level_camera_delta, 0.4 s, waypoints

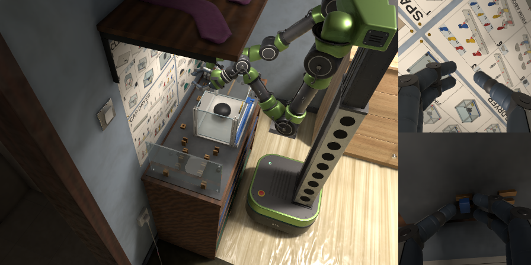R 54 1268 1560, -15 99 6, -37 0 -93, 22, tips 0 -20 145, 12 19 147, -12 19 147. L -23 915 1107, -89 26 39, -11 70 -71, 22, tips 0 21 145, 12 -19 146, -12 -19 146. Base. Camera 2105, 0 76 65, 100 0 0

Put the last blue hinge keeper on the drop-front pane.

R500504500500499500496t500503500i500496500m500496500 L500500500500500500499t500500501i500500500m500500500 B500500500
